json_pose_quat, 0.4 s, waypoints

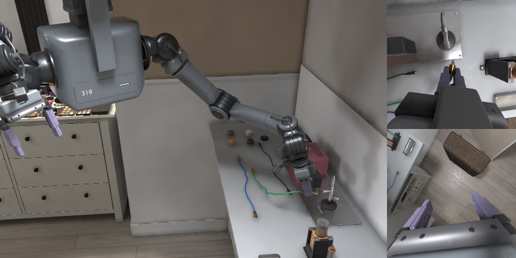R 357 -278 538, 23 17 -96, 30 -95 -10, 94. L 539 573 134, 24 24 -94, 71 -70 0, 13. Base. Camera 1224 -345 962, -76 46 -46, 53 85 -3
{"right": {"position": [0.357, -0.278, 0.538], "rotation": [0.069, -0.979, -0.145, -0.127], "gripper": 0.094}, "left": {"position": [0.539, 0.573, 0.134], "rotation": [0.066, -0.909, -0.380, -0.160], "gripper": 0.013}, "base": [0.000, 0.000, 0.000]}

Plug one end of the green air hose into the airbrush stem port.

{"right": {"position": [0.357, -0.277, 0.539]}, "left": {"position": [0.543, 0.587, 0.133], "rotation": [0.088, -0.855, -0.488, -0.153], "gripper": 0.000}}
